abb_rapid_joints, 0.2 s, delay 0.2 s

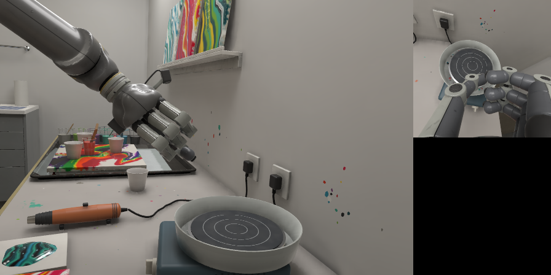R joints 31 14 -27 110 -6 9 83, 433 -576 263, 35 -68 -65, -76 -61 24, 0, tips 0 0 176, 30 14 132, 0 15 132, -30 14 132. Torso joints 631. Camera -98 -861 391, 90 41 -16, 42 -91 6
MoveAbsJ [30.9,14.3,-26.8,110.3,-6.1,8.6,82.5], vmax, fine, tool0;
g_MoveTo 0.0;
Set_thumb [0.0,-0.3,175.6];
Set_index [30.3,14.2,132.2];
Set_middle [0.0,14.7,132.0];
Set_ring [-30.3,14.1,132.2];
Set_torso [630.7];

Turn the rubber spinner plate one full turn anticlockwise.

MoveAbsJ [45.3,23.5,-12.4,99.6,1.5,19.3,65.1], vmax, fine, tool0;
Set_thumb [0.0,-0.3,175.5];
Set_index [30.3,14.3,132.1];
Set_middle [0.0,14.5,131.9];
Set_ring [-30.3,14.3,132.1];
